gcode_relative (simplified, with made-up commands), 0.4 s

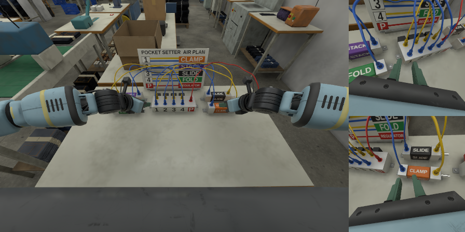R 577 -245 915, 64 24 -73, 34 -94 -1, 28. L 588 144 911, 64 -36 -68, -50 -87 0, 28. Base. Head 0 52. Camera 175 0 1336, 61 0 -79, 0 -100 0

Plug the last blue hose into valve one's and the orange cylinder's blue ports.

T1 G91 G1 X-59.1 Y-61.7 Z20.3
T2 G91 G1 X-59.0 Y60.9 Z21.5
